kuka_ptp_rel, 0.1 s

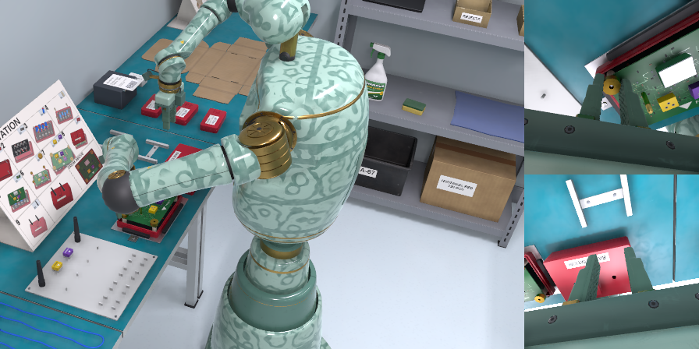R joints 109 49 -128 115 -114 73 -129, 413 -250 130, 0 -1 -100, -13 -99 1, 32. L joints 77 26 -100 95 97 -88 -132, 436 96 47, 0 0 -100, -77 -63 1, 20. Torso joints 368. Base. Camera -62 1337 1226, 8 -79 -61, -98 -18 10

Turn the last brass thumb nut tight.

L: PTP_REL {A1 0.06, A2 -0.15, A3 -0.15, A4 0.15, A5 -0.34, A6 -0.23, A7 -0.44}
L: GRIP(10.6)
